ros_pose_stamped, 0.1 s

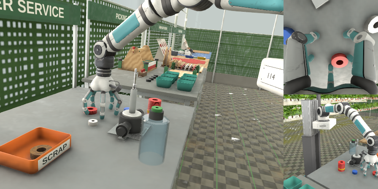R 583 -466 17, 0 0 -100, 97 -25 0, 108, tips 0 -60 147, 61 -20 147, 37 50 147, -37 51 147, -61 -20 147. Base. Camera 545 454 353, -13 -96 -27, -99 11 9
pose: {position: {x: 0.5835, y: -0.4658, z: 0.0173}, orientation: {x: -0.790, y: -0.613, z: 0.000, w: 0.001}}
gripper: {position: 0.1079}
thumb: {thumb_x: 0.0000, thumb_y: -0.0601, thumb_z: 0.1468}
index: {index_x: 0.0607, index_y: -0.0195, index_z: 0.1470}
middle: {middle_x: 0.0366, middle_y: 0.0505, middle_z: 0.1466}
ring: {ring_x: -0.0374, ring_y: 0.0513, ring_z: 0.1469}
little: {little_x: -0.0608, little_y: -0.0200, little_z: 0.1469}
base: {forward: 0.0000, left: 0.0000, turn_left: 0.000}

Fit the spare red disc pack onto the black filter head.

pose: {position: {x: 0.5834, y: -0.4659, z: 0.0170}, orientation: {x: -0.790, y: -0.613, z: 0.000, w: 0.001}}
gripper: {position: 0.0904}
thumb: {thumb_x: 0.0000, thumb_y: -0.0537, thumb_z: 0.1468}
index: {index_x: 0.0497, index_y: -0.0165, index_z: 0.1470}
middle: {middle_x: 0.0296, middle_y: 0.0415, middle_z: 0.1466}
ring: {ring_x: -0.0304, ring_y: 0.0423, ring_z: 0.1469}
little: {little_x: -0.0498, little_y: -0.0160, little_z: 0.1469}
base: {forward: -0.0001, left: 0.0000, turn_left: 0.000}
